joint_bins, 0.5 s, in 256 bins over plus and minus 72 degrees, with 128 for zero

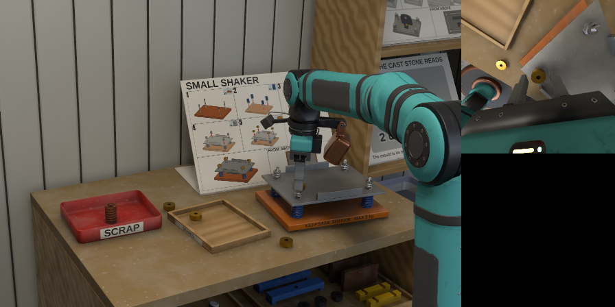R joints 28 3 99 0 77 115, 625 -288 113, 0 0 -100, 60 -80 0, 43. Camera -315 905 762, 65 -67 -36, -71 -71 3

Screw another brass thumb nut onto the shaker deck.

123 128 122 127 134 46 99
